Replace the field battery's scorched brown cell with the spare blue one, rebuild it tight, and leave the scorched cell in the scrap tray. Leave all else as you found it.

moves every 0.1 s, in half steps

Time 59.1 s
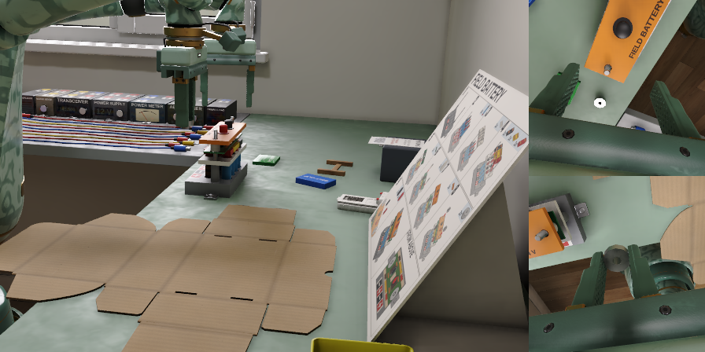C515 R466551509500600501481501402025e475485438 L481551563500600501400500497078e426498610

R475544456499530501500 L501514423500528500500
R478564462500528500500 L501530442500522500500
R483584471500520500500 L501554466499512499500
R488594481500512500500 L499572486499504499500
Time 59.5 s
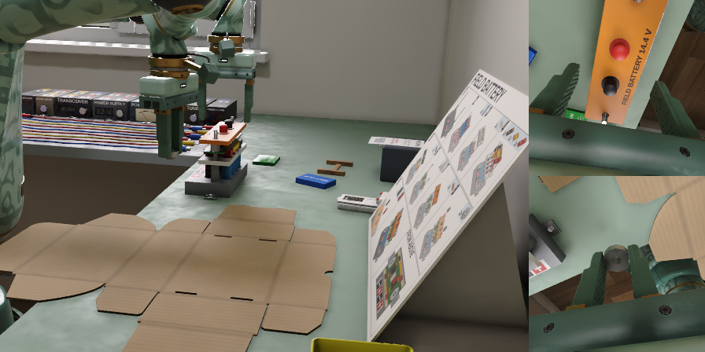C515 R462562502500600500462500407025e476493432 L481556550500600501401500513078e431503603

R492588491500506500500 L498570496500502500500
R497574497 L499558499
R499558499 L499546499
R499542499500500500500 L499534501
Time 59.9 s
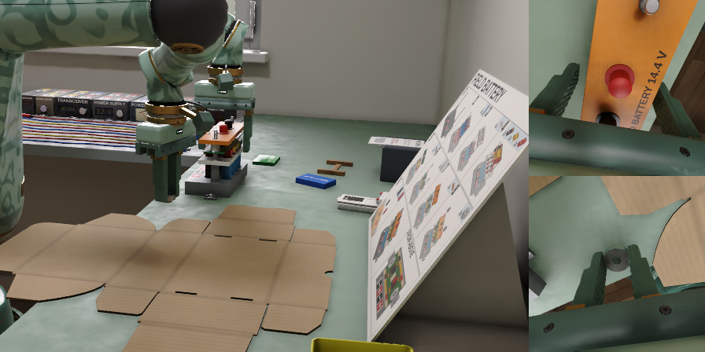C515 R461580500500600500459500409025e478503434 L481571549500600501401500515078e432511602

R497528500 L499518501
R497516500
R500506500
R500502500500500500519
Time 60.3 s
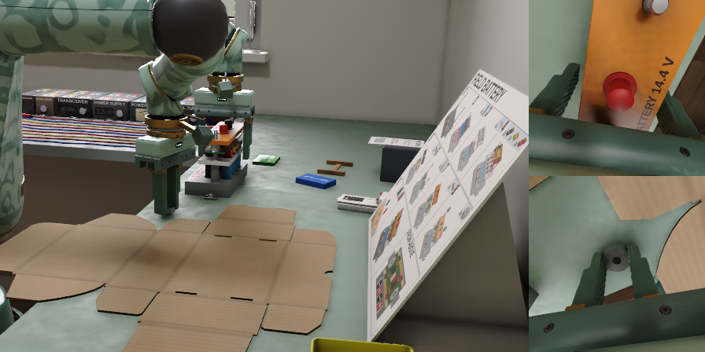C515 R460586500500600500459500409025e478506434 L481574550500600501401500515078e432513602

hold
hold
hold
hold
hold
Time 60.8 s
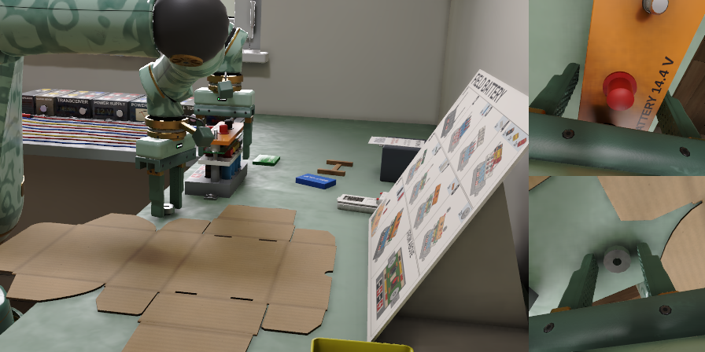C515 R461586500499600500458500409044e478506434 L481574550500600501401500515078e432513603

R500488500 L500496497
R499474499 L498494496497500500460
R499458499 L498494496497500500460
R500446500 L499496499500500500460
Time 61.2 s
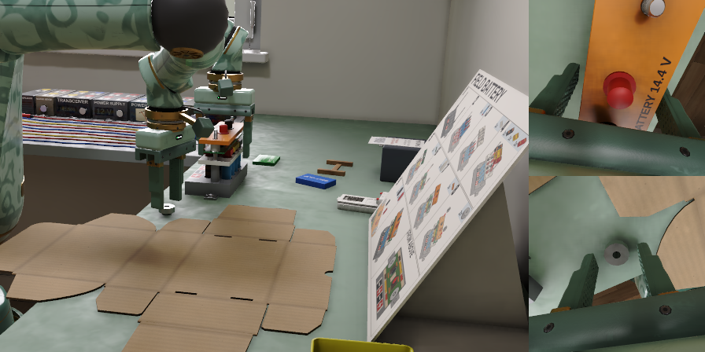C515 R461581500500600500458500409044e478503433 L481574549500600499401500515078e432513603

R500440500 L500498500
R500438500 L500498500
R500450500 L500488500500500500460
R500466500500504500478 L499474501500500500490
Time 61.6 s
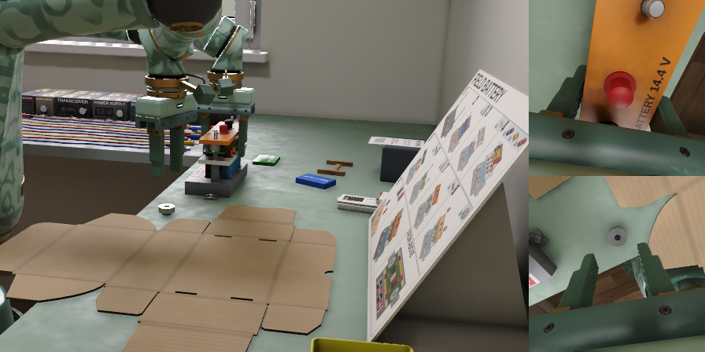C515 R461568500500600500459500409044e477496432 L481573549500600500401500515059e432512602

R499484499500524500500 L497464500500500500490
R497494500500546500500 L499458499500500500490
R499500501500566500500 L499454499
R500500500500578500500 L499456499
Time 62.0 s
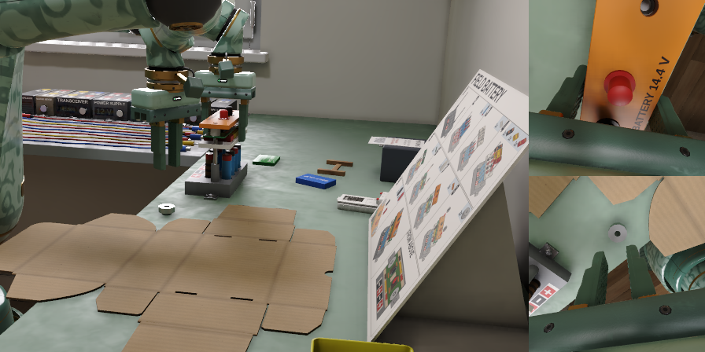C515 R461566500500600500432500427022e477496431 L481564549500600500401500515059e432507603

R499500499500572500500 L499456499
R499500499500556500500 L500456500
R497500500500530500500 L499454504
R499496501500510500500 L499454510
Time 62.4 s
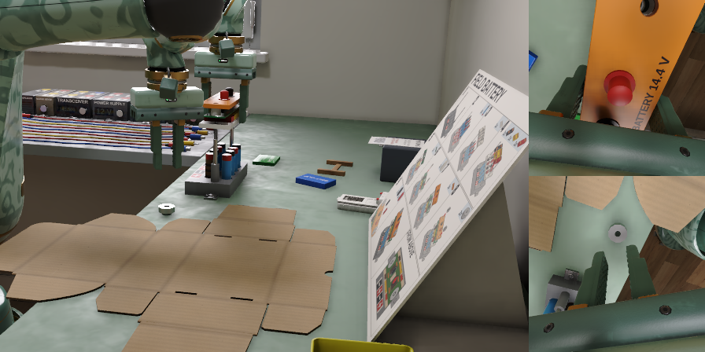C515 R461567500499600500408500460022e477499430 L481555549500600500401500514059e431501603

R499482501 L501464523
R500466503 L505476539
R505448512500504500500 L508486560
R509436526500512500500 L510494579
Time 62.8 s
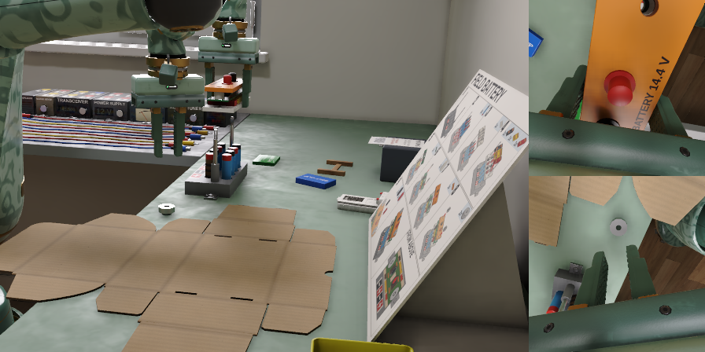C515 R461560501499600500408500462022e476495431 L482550558500600500401500514059e428498607

R516444549499520499500 L511500587
R524460567499526499500 L511500590
R527480578500532500500 L511498590
R529494582500534500500 L511498590
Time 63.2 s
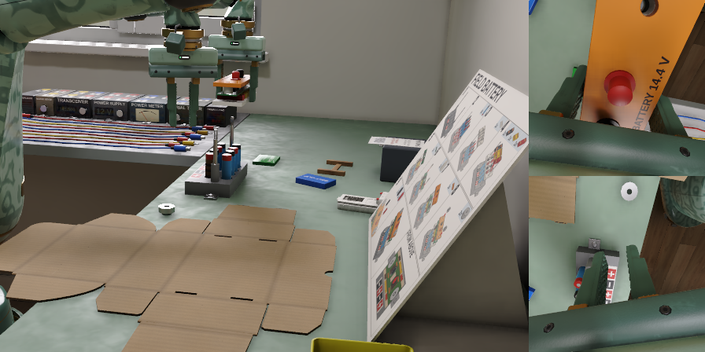C515 R465551512500600500403500477022e477491443 L485550575499600500401499514059e423501614

R529500585501534499500 L512498589501500499500
R528500583501534499500 L511498587
R526504574501532499500 L509498577
R522512560501526499500 L508498566
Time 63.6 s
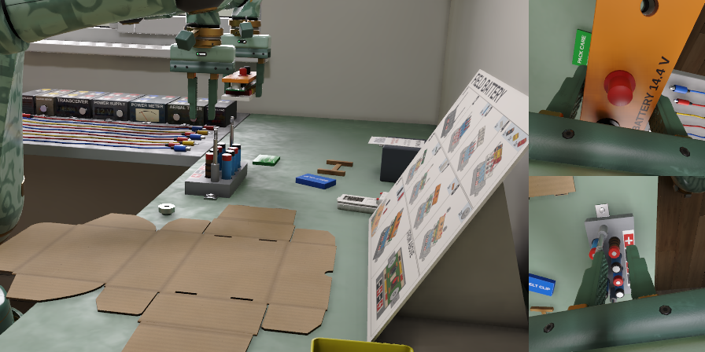C515 R472551530499600499400499503022e477492460 L487550594499600499401499515059e419503618

R515530540501516499500 L507496546
R509548524501510499500 L503496530
R502548510 L501496514
R499538501
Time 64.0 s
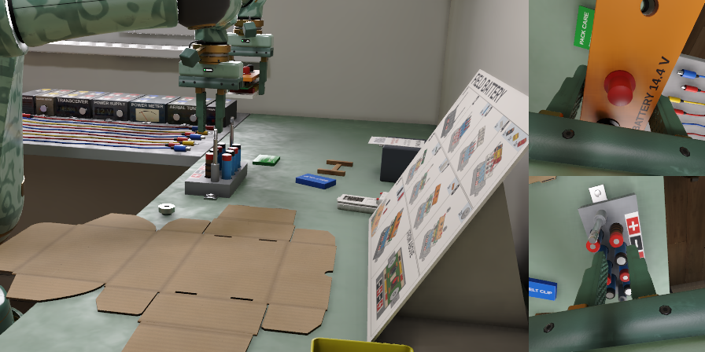C515 R475559538499600500401499515022e477498467 L489550604499600500401499515059e419503619

R499520499
hold
hold
hold
hold
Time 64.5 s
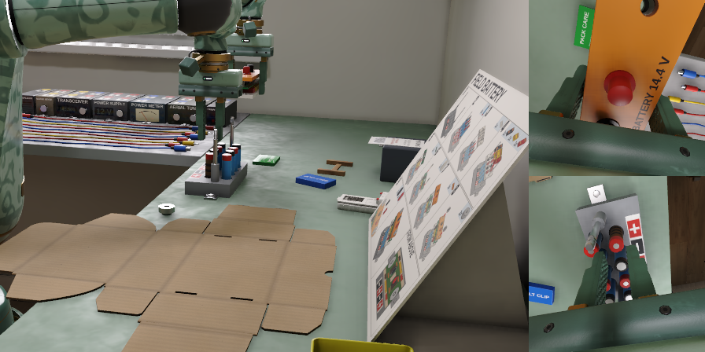C515 R475562538500600500401500514022e477499467 L489550604499600500401500515059e419503619

R500514500
R500530500
R499540499
R499540499
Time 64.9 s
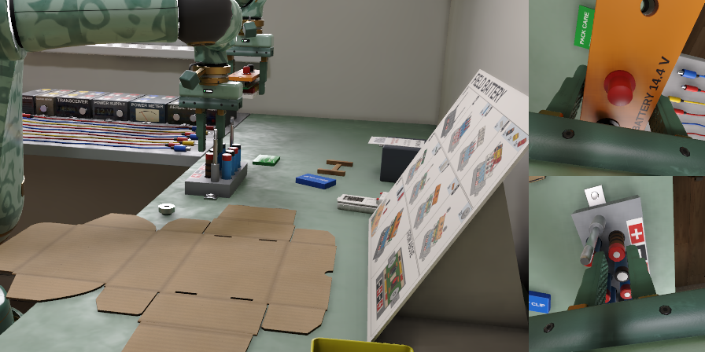C515 R475569538500600500401500514022e477503467 L489550604499600500401499515059e419503619

R499530499501498499500
R499518499
R499508499
hold
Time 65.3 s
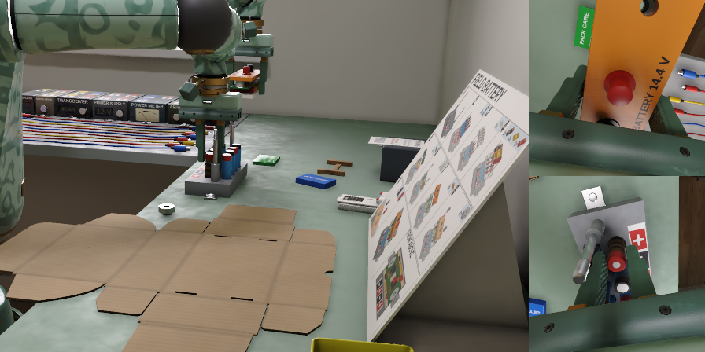C515 R475573538500600500401500514022e477506467 L489550604499600500401499515059e419503619

hold
hold
R499498499500500500478
hold
hold
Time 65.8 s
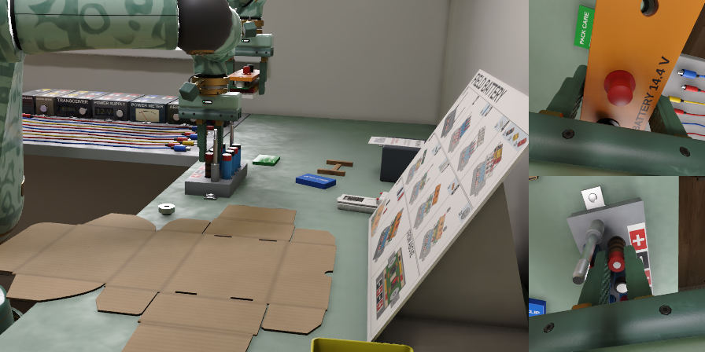C515 R475573538500600500401500514017e477506467 L489550604499600500401499515059e419503619

hold
R500494500
R500484500
R500474500
R499466499
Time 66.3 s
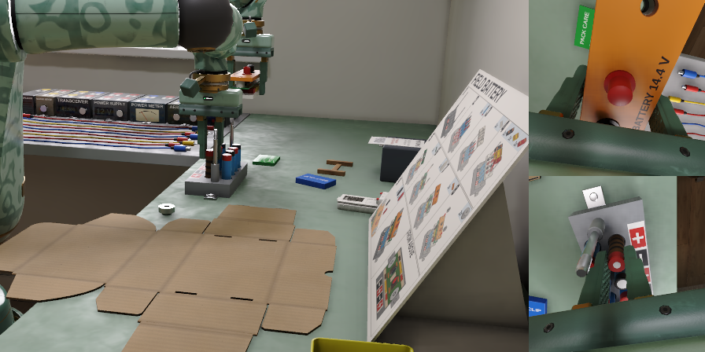C515 R475570538499600500401499514017e477505467 L489550604499600500401499515059e419503619

R499464499
R499456499
R499448499
R500440500
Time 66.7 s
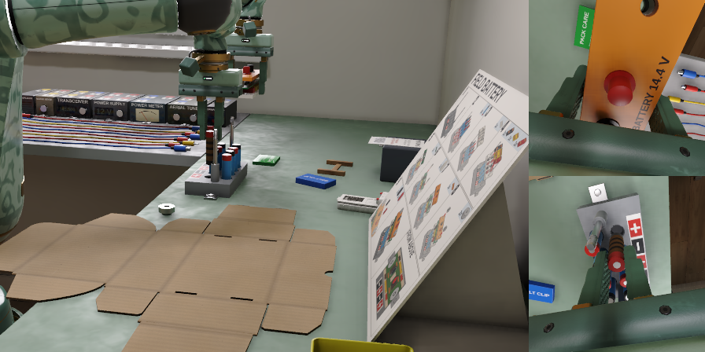C515 R475562538500600501401500513017e477499466 L489550604499600500401499515059e419503619

R501426493
R503408484
R508412464e498456463
R516432440
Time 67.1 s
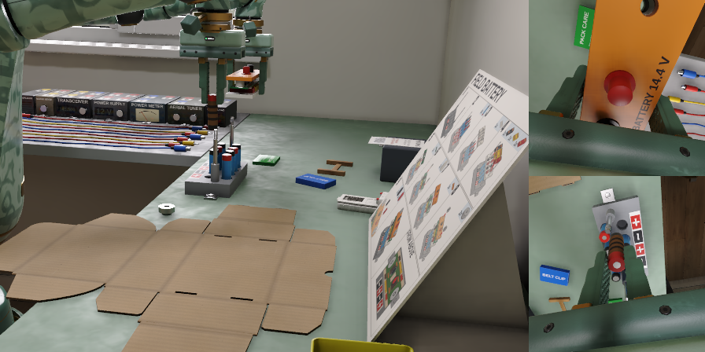C515 R476543533500600501401500513017e476489462 L489550604500600500401500515059e419503619

R525458415
R528482399499502501500
R530496390
R532500389
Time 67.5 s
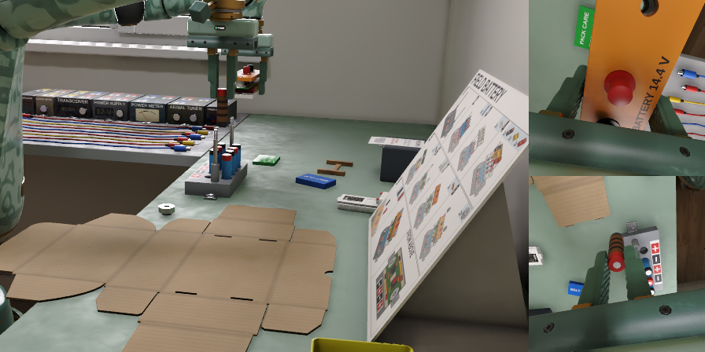C515 R483539511500600501401500514017e476486442 L489550604499600500401499515059e419503619

R532500392
R530502390
R530502390
R532502389
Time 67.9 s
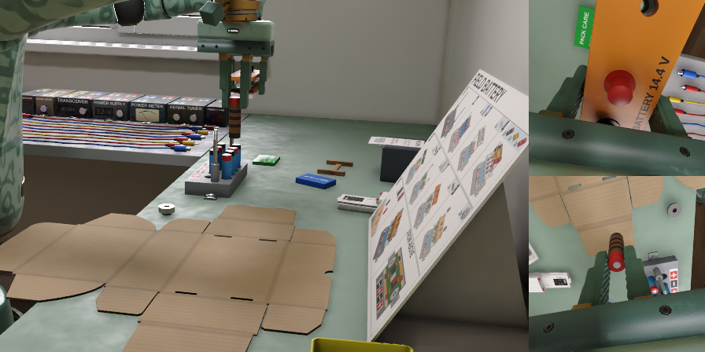C515 R490539488500600501401500514017e471487420 L489550604499600500401500515059e419503619

R532500389
R530500390
R530502390497500500500
R532502389
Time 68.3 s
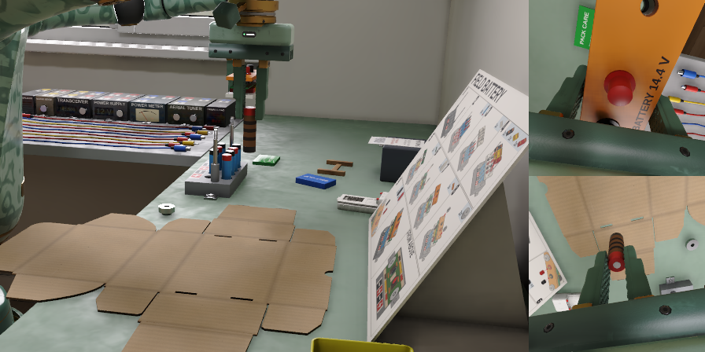C515 R495539467500600501401500514017e462489403 L489550604499600500401500515059e419503619

R532502389
R532502389
R532502389
R530502390
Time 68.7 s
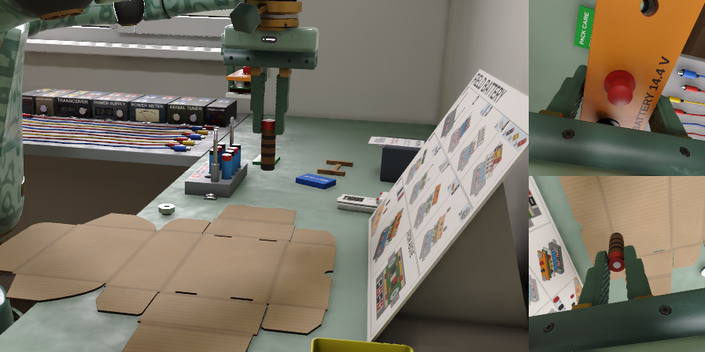C515 R503539441500600501401500514017e453493391 L489550604499600500401500515059e419503619

R532500389
R532500389
R532502389
R532502389497500500500
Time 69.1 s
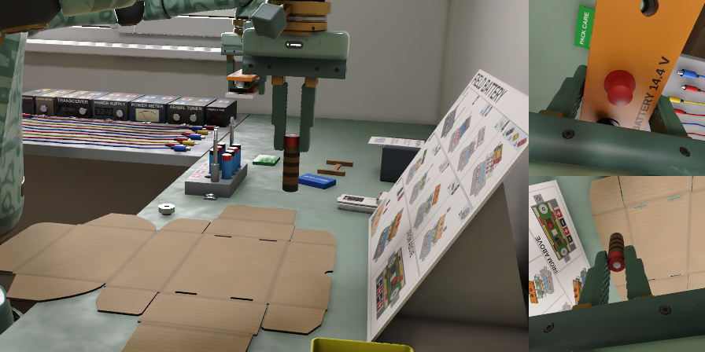C515 R510539418500600502401500514017e446496385 L489550604500600500401500515059e419503619

R530502388
R529502389
R530504388
R530510390
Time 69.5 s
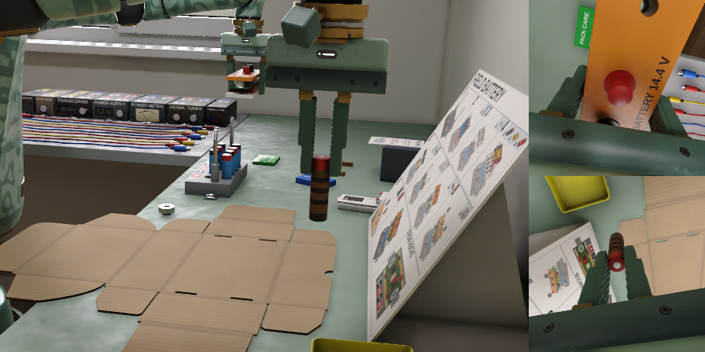C515 R516539394500600502401500514017e445497384 L489550604500600500401500515059e419503619

R528526396e516492515
R526550408e519500514
R518570428496500499500e519516514
R511586454e516530509
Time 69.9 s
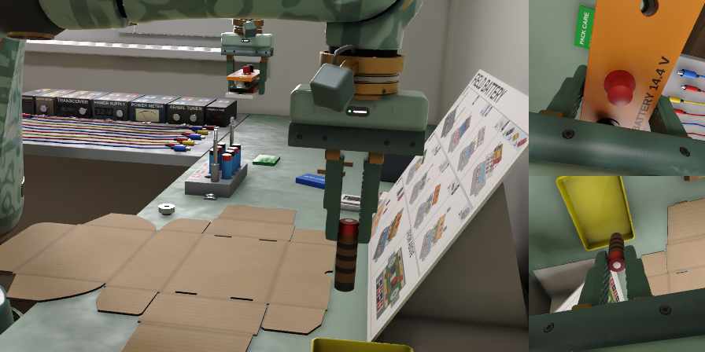C515 R521551377500600501401500514017e449497387 L489550603499600500401500515059e419503619

R504580474
R499560489
R498534496
R499514499
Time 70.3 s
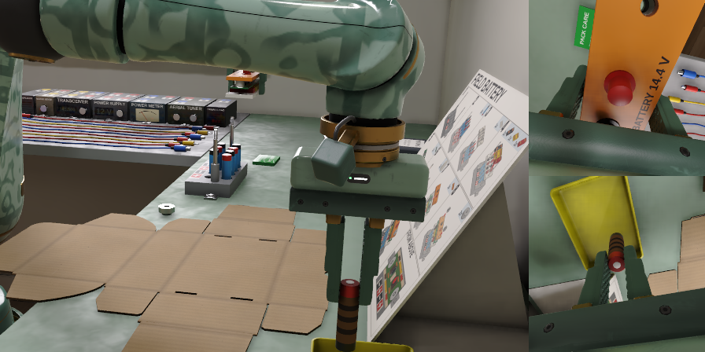C515 R522563375500600500401500514017e451502388 L489550604499600500401499515059e419503619

hold
hold
hold
R499508501
R499520504
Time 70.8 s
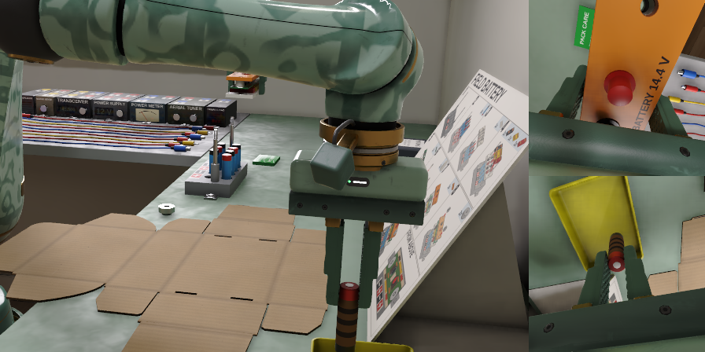C515 R522564375500600500401500514017e451503388 L489550604499600500401499515059e419503619

R497530503
R497534500
R497534500
R499528499
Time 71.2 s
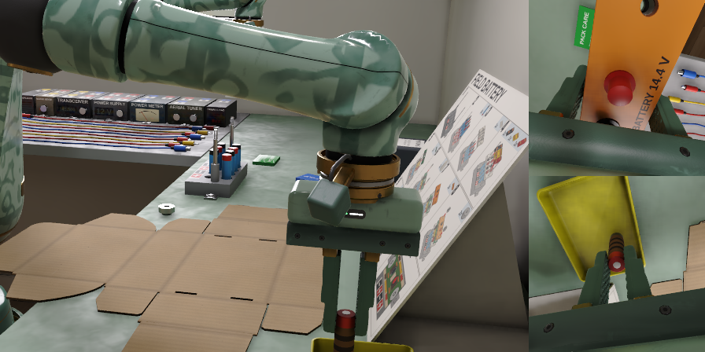C515 R522571376500600500401500514017e451505388 L489550604499600500401499515059e419503619

R500518500
R500510500
R497504500
R497500500500500500519
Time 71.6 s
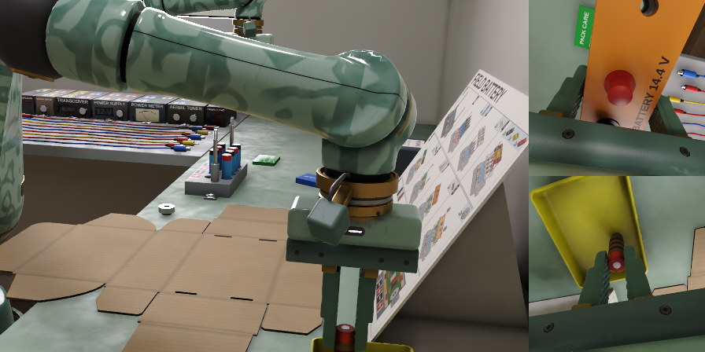C515 R522574376500600500401500514017e451506388 L489550604500600500401500515059e419503619

hold
hold
hold
hold
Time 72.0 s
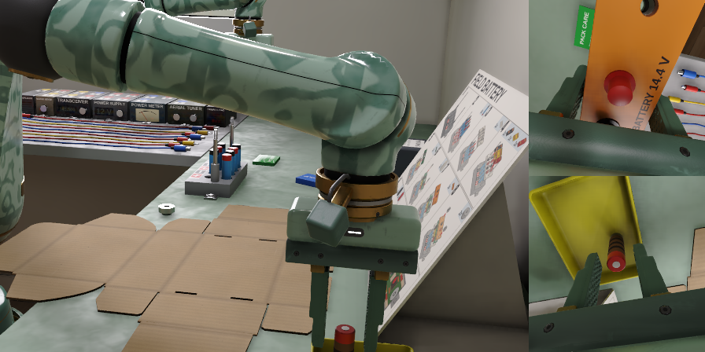C515 R522574376500600500401500514036e451506388 L489550604499600500401499515059e419503619

hold
hold
hold
R499486499
R499470499
